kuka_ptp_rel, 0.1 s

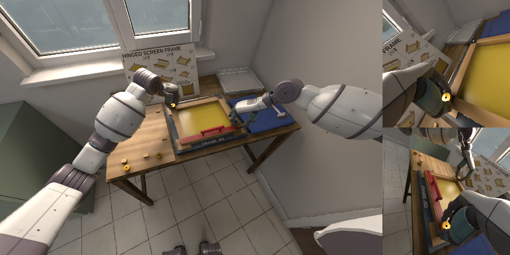R joints 56 71 -48 114 88 -53 -29, 585 -308 82, -2 -1 -100, 50 87 -2, 19, tips 23 38 153, 33 77 154, 9 78 154. L joints 60 21 -39 98 34 -77 11, 765 18 79, 1 1 -100, -85 52 0, 18, tips 21 -39 153, 33 -78 154, 8 -77 154. Torso joints 486. Base. Head -8 54. Camera 185 -10 641, 59 -8 -80, -13 -99 0

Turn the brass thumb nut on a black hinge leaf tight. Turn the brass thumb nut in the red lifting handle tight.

R: PTP_REL {A1 -0.28, A2 0.35, A3 0.01, A4 0.66, A5 -1.56, A6 0.83, A7 2.87}
R: GRIP(4.0)
R: SET_thumb({thumb_x -0.3, thumb_y 3.8, thumb_z -1.3})
R: SET_index({index_x -0.2, index_y -1.8, index_z -0.1})
R: SET_middle({middle_x 0.3, middle_y -1.0, middle_z -0.6})
L: PTP_REL {A1 -0.02, A2 0.03, A3 0.03, A4 0.05, A5 0.02, A6 0.00, A7 0.00}
L: GRIP(2.9)
L: SET_thumb({thumb_x -0.4, thumb_y 1.3, thumb_z 0.6})
L: SET_index({index_x 0.9, index_y -0.8, index_z 0.4})
L: SET_middle({middle_x 0.3, middle_y -1.2, middle_z 0.2})
